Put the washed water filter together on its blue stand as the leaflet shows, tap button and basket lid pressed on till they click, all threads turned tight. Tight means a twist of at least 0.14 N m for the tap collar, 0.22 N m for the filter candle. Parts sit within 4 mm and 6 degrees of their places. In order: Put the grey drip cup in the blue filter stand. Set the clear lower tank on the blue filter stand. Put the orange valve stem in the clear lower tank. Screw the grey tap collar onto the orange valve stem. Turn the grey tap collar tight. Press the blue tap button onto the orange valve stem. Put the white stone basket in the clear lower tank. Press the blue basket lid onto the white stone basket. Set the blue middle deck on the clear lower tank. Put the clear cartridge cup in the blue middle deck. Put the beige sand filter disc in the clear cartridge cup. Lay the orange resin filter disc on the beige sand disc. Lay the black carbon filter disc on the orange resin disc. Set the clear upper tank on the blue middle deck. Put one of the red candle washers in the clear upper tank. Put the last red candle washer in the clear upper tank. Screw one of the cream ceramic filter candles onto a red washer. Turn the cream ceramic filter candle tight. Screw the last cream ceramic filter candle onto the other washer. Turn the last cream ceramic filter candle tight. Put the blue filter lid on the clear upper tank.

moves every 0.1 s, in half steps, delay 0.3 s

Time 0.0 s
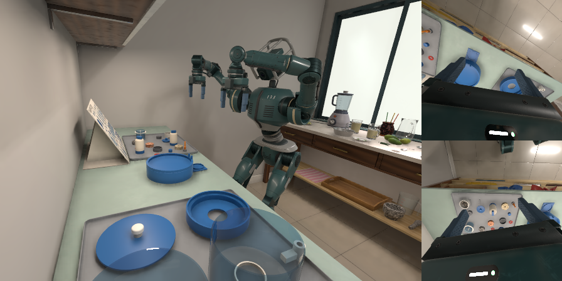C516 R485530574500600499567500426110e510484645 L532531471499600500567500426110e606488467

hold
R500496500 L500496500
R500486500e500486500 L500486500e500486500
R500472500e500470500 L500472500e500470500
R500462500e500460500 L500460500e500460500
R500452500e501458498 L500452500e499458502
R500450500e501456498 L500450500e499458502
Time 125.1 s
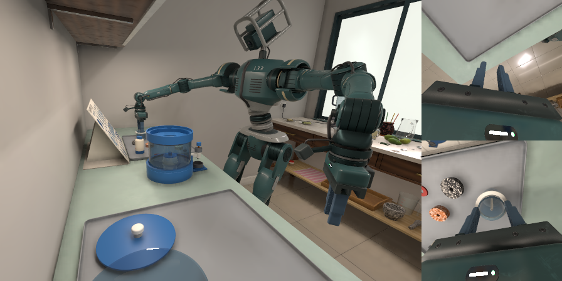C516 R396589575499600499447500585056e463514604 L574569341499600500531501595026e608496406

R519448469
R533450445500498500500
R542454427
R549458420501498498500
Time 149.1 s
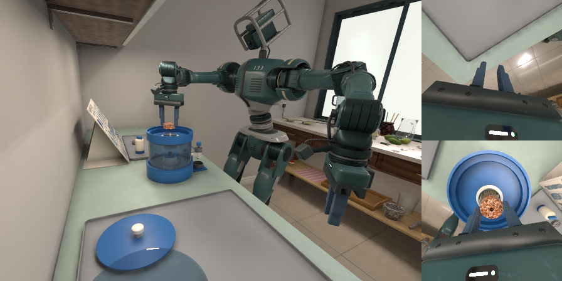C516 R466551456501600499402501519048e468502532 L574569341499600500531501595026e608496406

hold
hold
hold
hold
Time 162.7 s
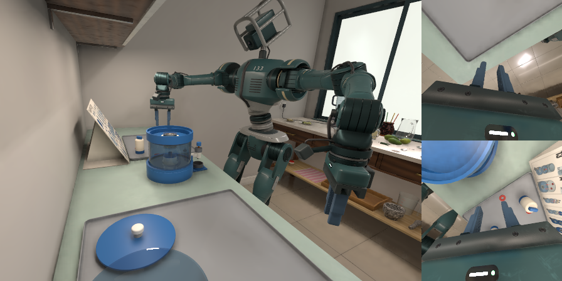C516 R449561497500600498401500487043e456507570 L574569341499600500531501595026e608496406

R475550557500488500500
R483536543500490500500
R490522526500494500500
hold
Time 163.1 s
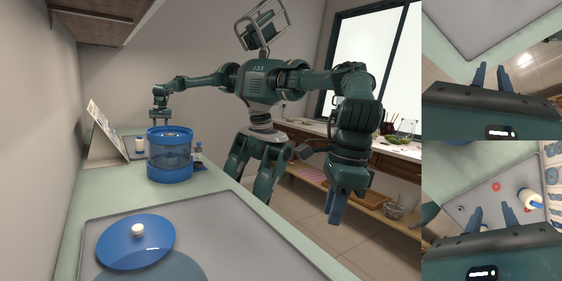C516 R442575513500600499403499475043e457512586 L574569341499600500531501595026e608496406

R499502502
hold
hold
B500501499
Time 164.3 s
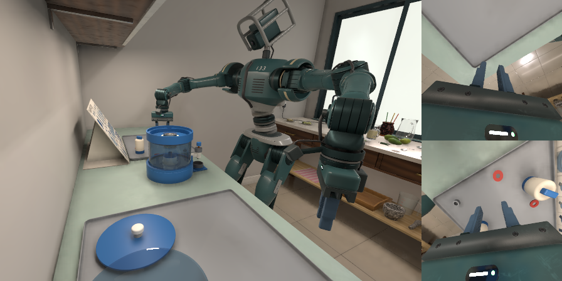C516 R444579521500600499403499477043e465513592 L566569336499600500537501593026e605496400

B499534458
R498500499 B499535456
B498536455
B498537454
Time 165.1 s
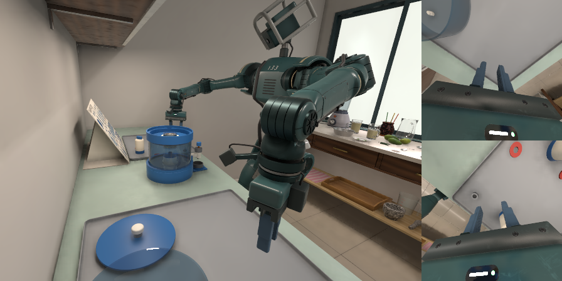C516 R463579532499600499400499505043e504513594 L529569320499600500561501579026e583496370

B498528465
B499524470
B499520475
B499516480
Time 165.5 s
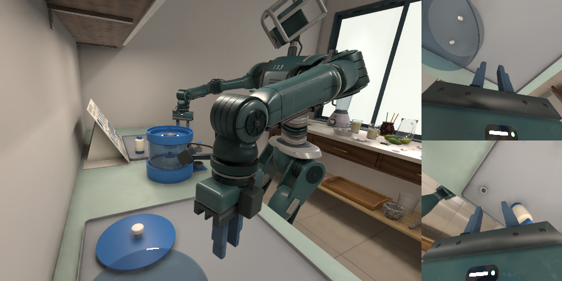C516 R470579534499600499401499516043e516513593 L514569317499600500569500573026e574496362

B499511486
B500506492
hold
hold
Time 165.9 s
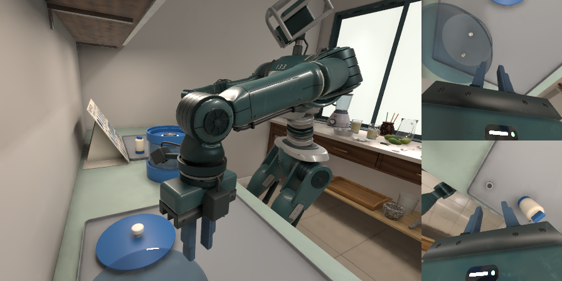C516 R476579536499600499403499523043e527513590 L503569316499600500574501567026e566496355

hold
hold
hold
L508500498500498500500
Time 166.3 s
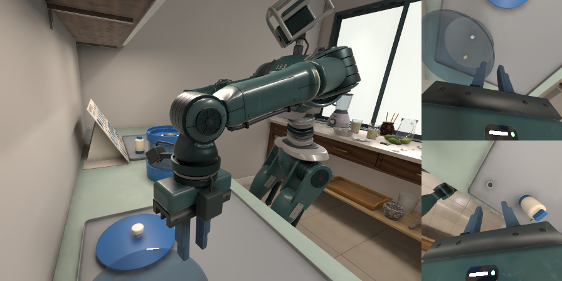C516 R476579536499600499403499524043e529513590 L502569316499600500575501567026e564496355

L515502497
L511506497
L503510499
L499510502
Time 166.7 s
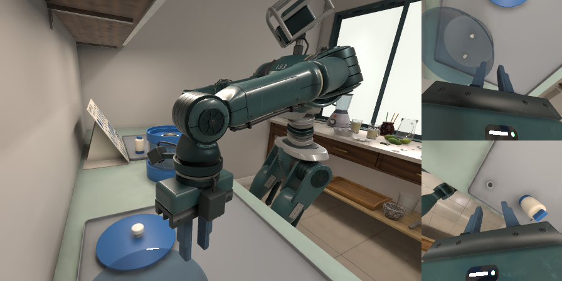C516 R476579536499600499403499524043e529513590 L504569315499600500574501567026e566496354

L500508500
hold
hold
hold
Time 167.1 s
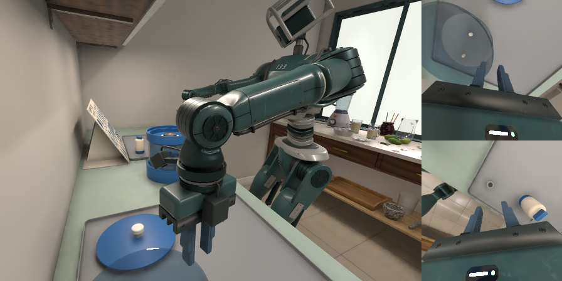C516 R476579536499600499403499524043e529513590 L504571315499600500574501567026e566497354

hold
hold
L500520500
L501542503500498500500
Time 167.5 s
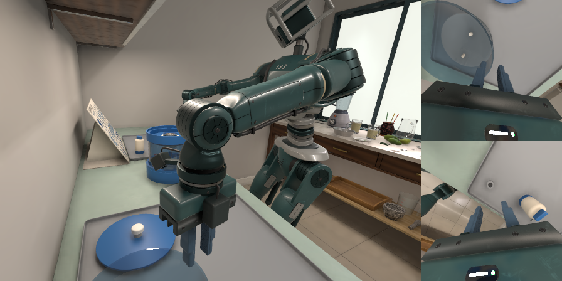C516 R476579536499600499403499524043e529513590 L504571315499600500574501567026e566497354

L499552502
L500548500
L500536500
L500524500
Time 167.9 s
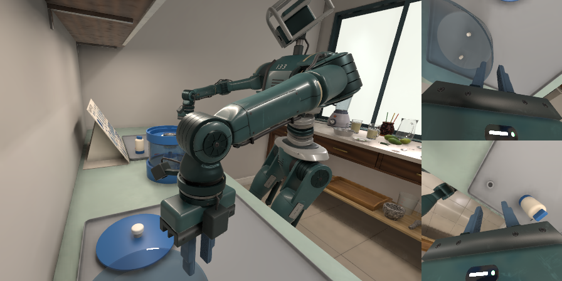C516 R476579536499600499403499524043e529513590 L504578315499600500573500568026e564500355

hold
L500502500
L500500500500500500475
hold
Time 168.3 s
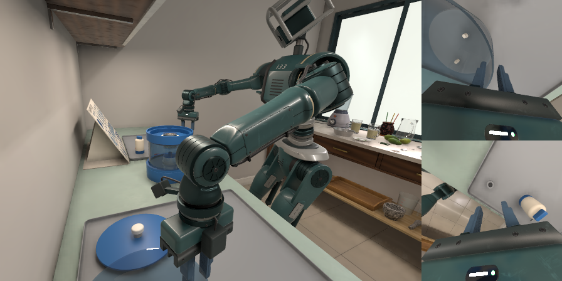C516 R476579536499600499403499524043e529513590 L504584315499600500573500568026e562503356

hold
hold
hold
hold
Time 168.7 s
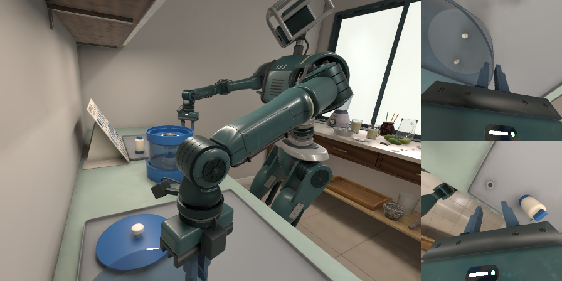C516 R476579536499600499403499524043e529513590 L504584315499600500573501568004e562504356

hold
hold
L499478502
L498454508
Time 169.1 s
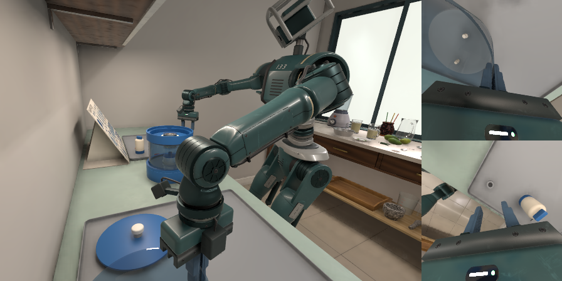C516 R476579536499600499403499524043e529513590 L504584315499600500573500568004e562504356

L493440533
L490436563
L488440585
L486448595501500503500
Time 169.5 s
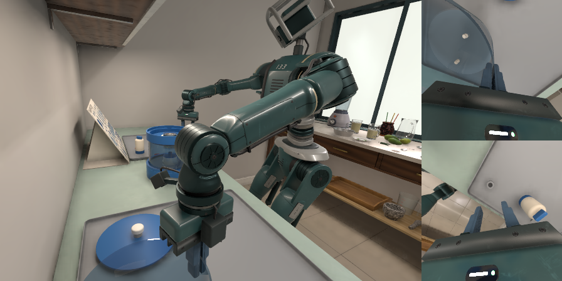C516 R476579536499600499403499524043e529513590 L504576319500600500573500568004e566499354

L486456600e519474495
L486458600e507474499
L486456600500498500500
L485456601
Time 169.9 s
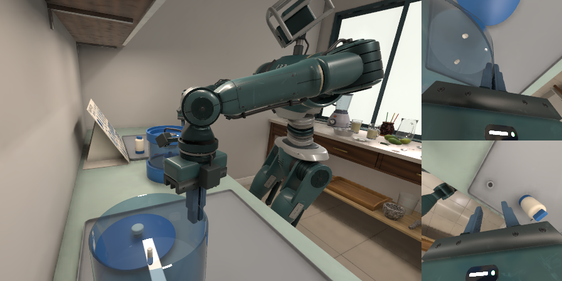C516 R476579536499600499403499524043e529513590 L501565339499600500573500568004e573492351

L482458602
L485458601
L485456601501500503500e473474515
L485458601e469470519
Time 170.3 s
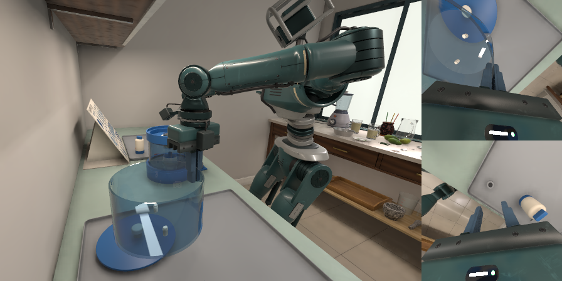C516 R476579536499600499403499524043e529513590 L498557359500600500572500569004e572488352

L485458601499498502500
L486458600
L486458600
L485458601
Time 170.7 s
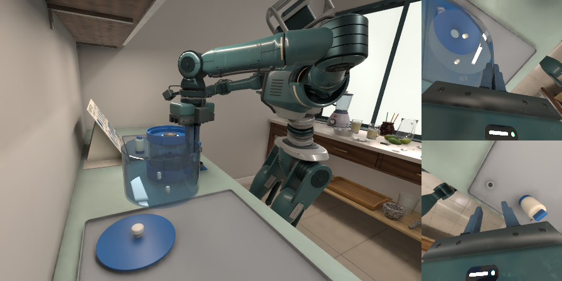C516 R476579536499600499403499524043e529513590 L495547384500600500572500570004e564481357

L485456601e453466543
L486458600e455464548
L485464601499498502500e452470554
L485472601e452474558
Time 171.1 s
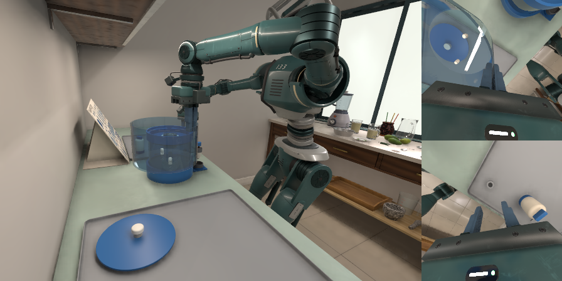C516 R476579536499600499403499524043e529513590 L492538407500600501572500570004e553475365

L485482606e451478564
L484490608e451484571
L484494608499498502500e454488575
L485496606e456492579
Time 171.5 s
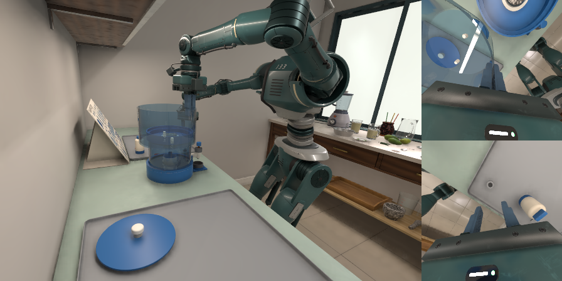C516 R476579536499600499403499524043e529513590 L488532430500600500571500571004e542469378

L485494606e461492583
L486496604
L487496589
L491496570
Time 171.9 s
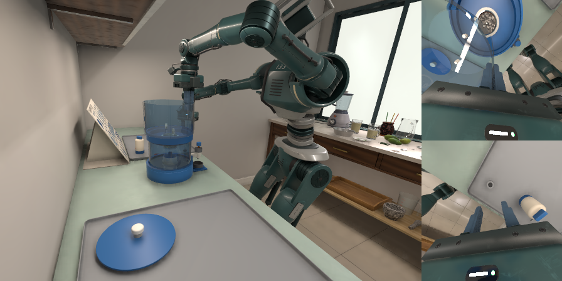C516 R476579536499600499403499524043e529513590 L485531454500600500570500571004e532468396

L493502546501498503500
L494510527
L497512510499500502500
L501508503
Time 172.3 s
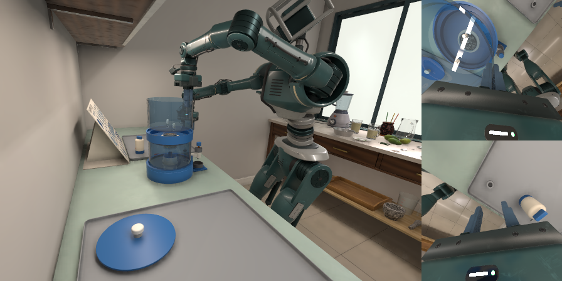C516 R476579536499600499403499524043e529513590 L483531469500600501570499571004e528468408

L500504500
hold
hold
hold
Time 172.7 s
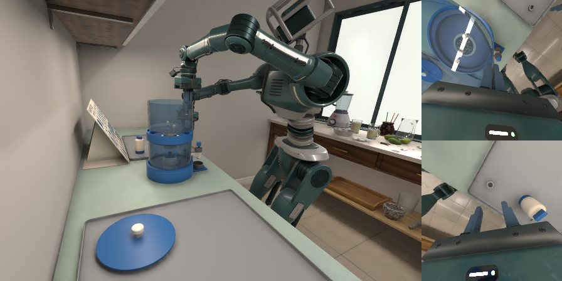C516 R476579536499600499403499524043e529513590 L482533472500600501570499572004e527470411

L501498498496500503500
hold
L500498500499500502500
hold
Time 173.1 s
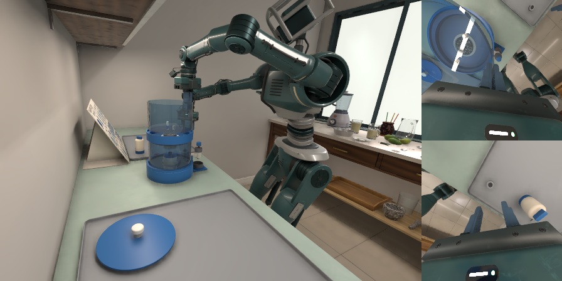C516 R476579536499600499403499524043e529513590 L482533472500600500570500572004e527470412

hold
hold
L500500500
L498504499
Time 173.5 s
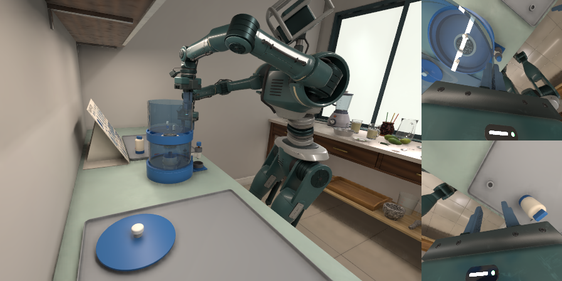C516 R476579536499600499403499524043e529513590 L482534472499600501570500572004e527470411

L498508499
L498508499
L500508500
L500508500
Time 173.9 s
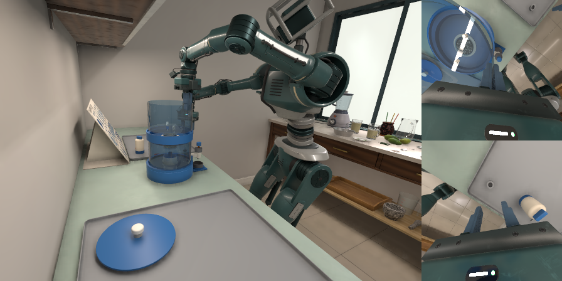C516 R476579536499600499403499524043e529513590 L482534472499600501570500572004e526470411

L499506502
L499506502
L500508500
L500508500
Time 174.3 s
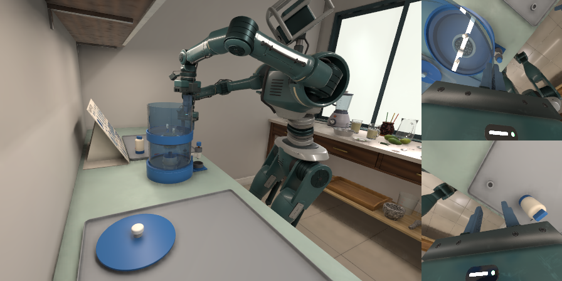C516 R476579536499600499403499524043e529513590 L482537472499600501570500572004e526472411

hold
hold
L500498500
hold
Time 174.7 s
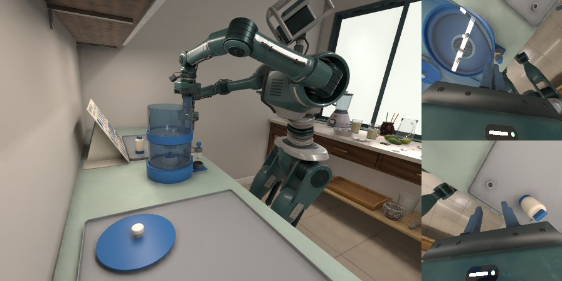C516 R476579536499600499403499524043e529513590 L482538472499600500570500572004e526472412

hold
hold
R505512503500494500500 L500498500499500502518
R507528504500488500500 L500498500500500500500
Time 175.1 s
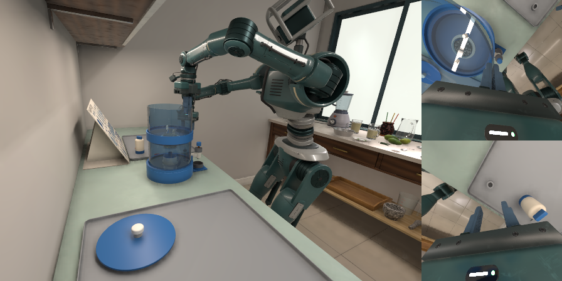C516 R476579536499600499403499524043e529513590 L482538472499600500570500572004e526472412

R505542503 L500480500
R502548501 L500462500
R502542501 L498446499
R500530500 L500438496
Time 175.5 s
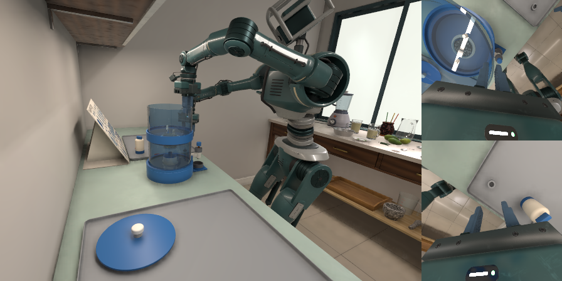C516 R477583536499600499402499519043e529514590 L482537472500600500570500572020e526472412

R500516500 L504450484500496500500
L507470467500492500525
L513490443500486500500
R500500500 L517502420500480500500
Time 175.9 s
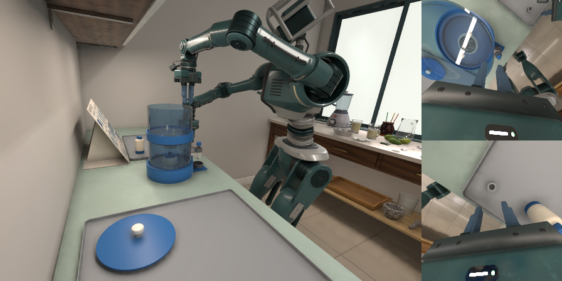C516 R478591536499600499402499519043e529518589 L482525471499600501570500572022e528468412

L520510406501476498500
L522514398501476498500e539496417
L523516396500478500500
L522520398500478500500
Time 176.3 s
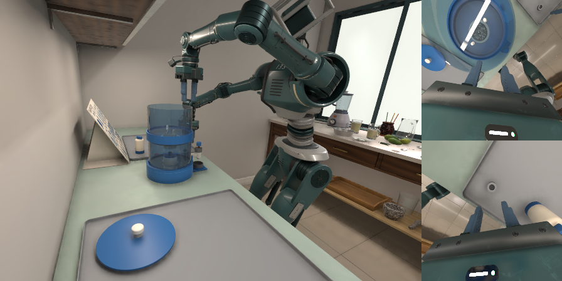C516 R477592536499600499402499519043e529518589 L485524457499600501560500580047e532465400

L520532401498476499500
L519542403498472499500
L520546406500474500500
L522546407501476498500
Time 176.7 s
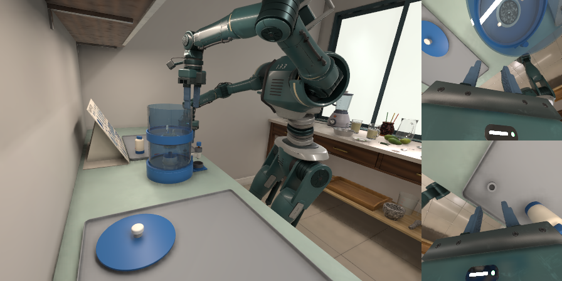C516 R478592536499600499402499519043e529518589 L490528434499600501545500589047e541466382

L522546407499476497500e548524451
L520546406498476499500e550524455
L520544406500478500500e551528457
L520546406500478500500
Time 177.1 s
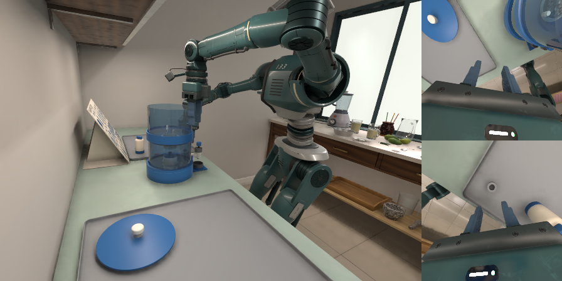C516 R478592536499600499402499519043e529518589 L495538413499600501526499597047e552472367

L518546405499476502500
L520546406498476499500e548544467
L520546406498478499500
L520546406500478500500
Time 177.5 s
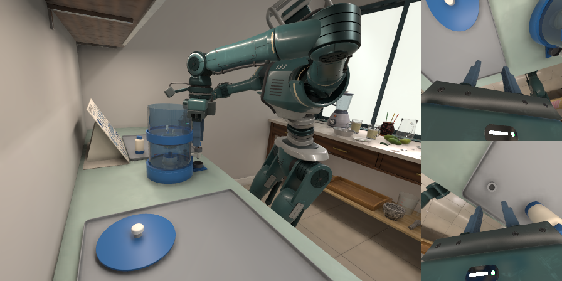C516 R477592536499600499402499519043e529518589 L500550389499600501506499600047e566480356

L520546406500476500500
L520546406500476500500
L520548406500478500500
L520546406497478501500
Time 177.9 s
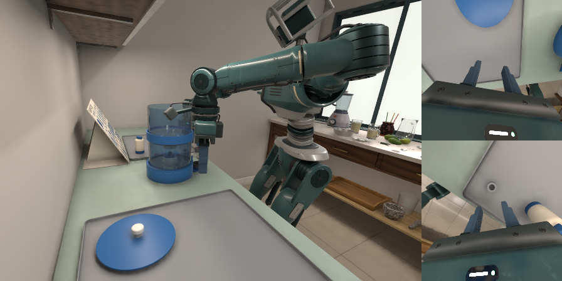C516 R477592536499600499402499519043e529518589 L504559370499600501490499600047e574487351

L520546406497476501500
L520546406500476500500
L520546406500476500500
L519544408500478500500
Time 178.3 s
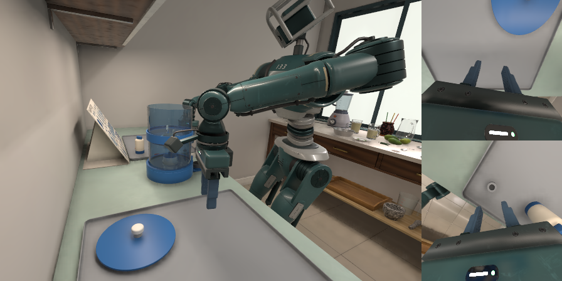C516 R477592536499600499402499519043e529518589 L508570349499600501473499596047e580492349

L516542413499480502500
L515538424497482501500
L512528441498484499500
L507520458500490500500
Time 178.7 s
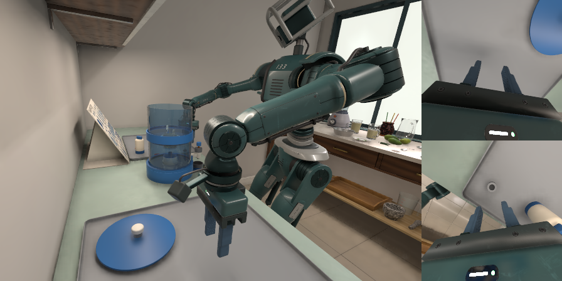C516 R477592536499600499402499519043e529518589 L513581326499600501454498589047e579497349

L504510480499496502500
hold
hold
hold
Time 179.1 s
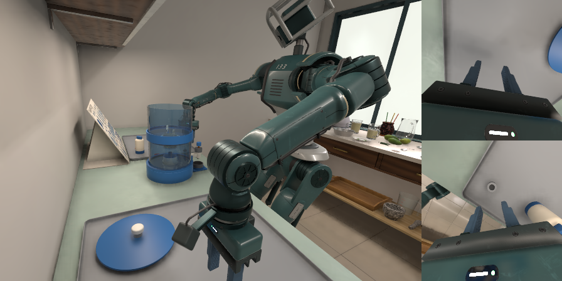C516 R477592536499600499402499519043e529518589 L515586317499600501447499585047e575500350

hold
B500497504
B501493511
B501487518
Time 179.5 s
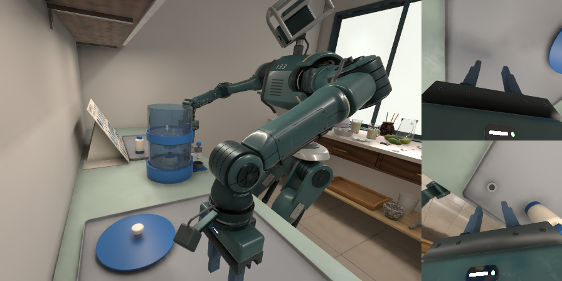C516 R477592537499600499402499519043e529518589 L515586316498600500447499585047e576500350

B502482525
B503477532
B503474538
B503471542
